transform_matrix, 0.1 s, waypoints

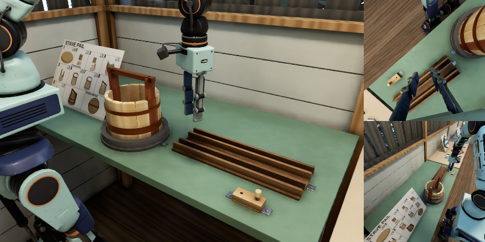R 303 -412 203, 0 1 -100, 41 91 1, 37. Base. Camera -306 -837 545, 71 54 -45, 60 -80 -1
matrix: -0.911 0.412 0.002 0.303 0.412 0.911 0.014 -0.412 0.004 0.014 -1.000 0.203; gripper: 0.037
base: 0.000 0.000 0.000

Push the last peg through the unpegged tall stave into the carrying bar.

matrix: -0.751 0.660 0.003 0.294 0.660 0.751 0.001 -0.471 -0.001 0.003 -1.000 0.179; gripper: 0.036
